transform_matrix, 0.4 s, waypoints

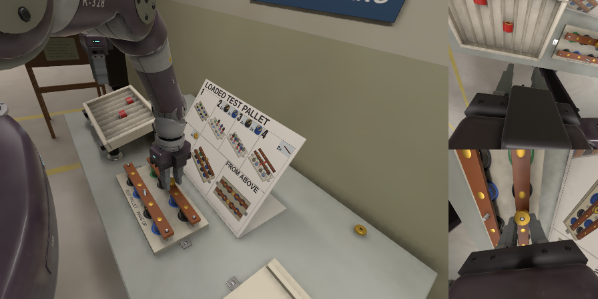R 392 124 66, -2 -4 -100, 99 16 -2, 28. L 321 442 265, 1 0 -100, 0 -100 0, 40. Base. Camera 192 -302 514, 54 61 -57, 79 -60 11
right matrix: -0.157 0.987 -0.017 0.392 0.987 0.156 -0.042 0.124 -0.039 -0.024 -0.999 0.066; gripper: 0.028
left matrix: 1.000 0.003 0.005 0.321 0.003 -1.000 -0.001 0.442 0.005 0.001 -1.000 0.265; gripper: 0.040
base: 0.000 0.000 0.000

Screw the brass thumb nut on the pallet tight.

right matrix: -0.229 0.973 -0.015 0.392 0.973 0.229 -0.032 0.125 -0.027 -0.022 -0.999 0.065; gripper: 0.043
left matrix: 1.000 0.003 0.006 0.321 0.003 -1.000 0.000 0.441 0.006 0.000 -1.000 0.265
